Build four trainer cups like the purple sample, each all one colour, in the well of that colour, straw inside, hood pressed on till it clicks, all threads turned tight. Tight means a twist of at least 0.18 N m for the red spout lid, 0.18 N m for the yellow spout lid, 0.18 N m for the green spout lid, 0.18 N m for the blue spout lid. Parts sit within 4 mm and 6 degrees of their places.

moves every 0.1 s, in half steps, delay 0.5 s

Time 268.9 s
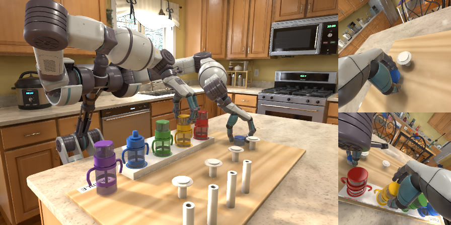C512 R517550477501600501563500423065t521515653i534600655m509601655e412470425 L582579496501600499400501499048t521478653i534409654m509410655e553495608

R494460497 L497456497t503464490i498519496m500517495e494474503
R468446484e453472494 L490426493500502500500i498520495e492464503
R438444466e422476481 L478406488500504500500e490460502
R417454451e399488470 L464396477t503464489e488454492
R407468444e389506463 L448404467501502499500e488454478
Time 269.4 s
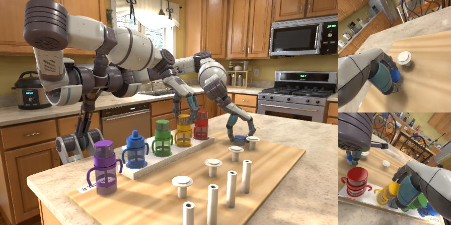C512 R517549477501600501563500423065t521515654i534600655m509601655e411469425 L582579496501600499400501499043t522474653i534410654m509411654e553494608

R404482442e389540455 L435420458503504500500e488456464
R404486442e387548459 L430432452e486458454
R405490443e383538469 L421444447501506501500e485462449
R404486444499500501500e379534479 L414454446500508500500e484466444
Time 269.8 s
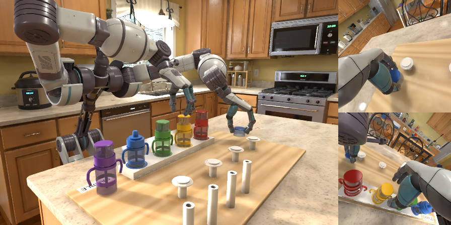C512 R508539473501600501563500423065t521515654i534600655m509601655e396465422 L579562494501600499400501500042t521474653i534411654m509412654e551485609

R402488446e382558479 L408464443500510500500e486470440
R401492444 L407474441501510501500e483472434
R402494440500500503500 L407480439501510501500e481476430
R404492442 L407486439500508500500e478478427
